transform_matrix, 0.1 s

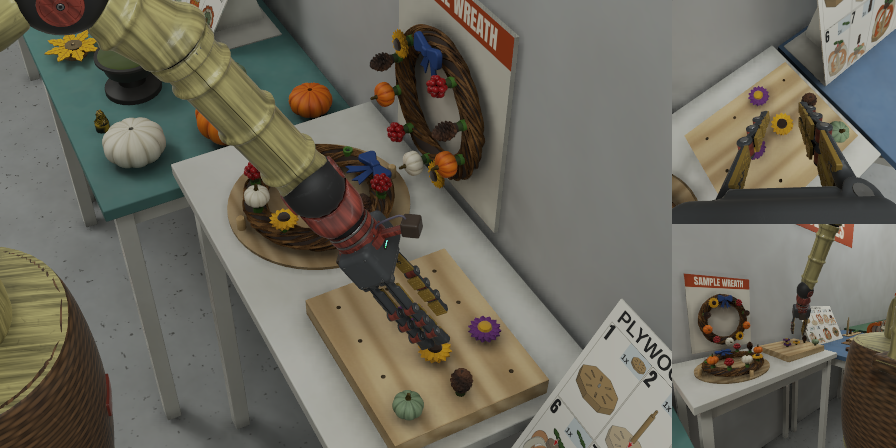R 673 -49 88, 53 -23 -81, -40 -92 0, 48. Base. Camera 399 -929 1151, 12 71 -69, 98 -19 -3
matrix: 0.746 -0.398 0.534 0.673 -0.325 -0.918 -0.229 -0.049 0.581 -0.002 -0.814 0.088; gripper: 0.048
base: 0.000 0.000 0.000

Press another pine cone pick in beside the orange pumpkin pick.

matrix: 0.720 -0.467 0.513 0.688 -0.380 -0.884 -0.272 -0.093 0.580 0.001 -0.814 0.087
